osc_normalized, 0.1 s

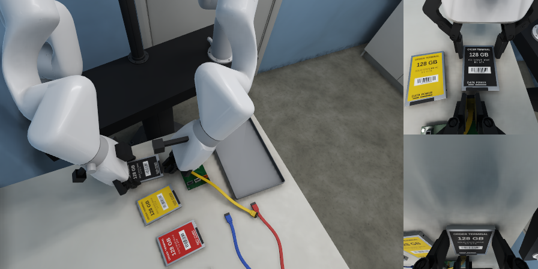R 425 -250 23, 9 33 -94, -97 25 0, 69. L 471 -146 29, -15 -57 -81, -97 25 0, 13. Camera 721 -250 645, -40 31 -86, 54 84 5

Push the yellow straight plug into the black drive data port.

[0.000, 0.000, 0.000, 0.000, 0.000, 0.000, -0.34, -0.004, -0.013, 0.003, 0.000, 0.000, 0.000, 0.84]
